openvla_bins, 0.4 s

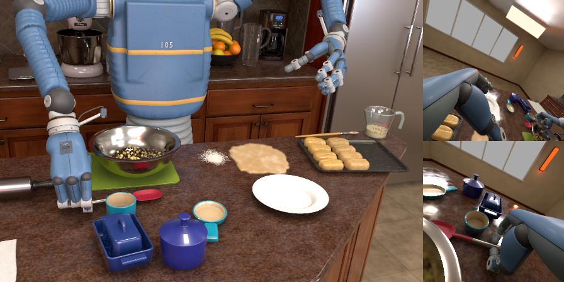R -363 190 1302, 6 90 43, 25 40 -88, 0, tips 30 55 175, 34 90 178, 11 70 104, -18 57 128. L 334 -241 1598, -80 57 -20, -45 -34 82, 154, tips 26 17 196, 37 -167 198, 7 -168 200, -22 -169 194. Camera 1643, 6 -91 -40

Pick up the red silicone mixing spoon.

127 92 108 128 128 128 0 128 128 128 128 128 128 128 128 128 128 128 128 128 128 128 128 128 128 255 128 128 128 128 128 128 128 128 128 128 128 128
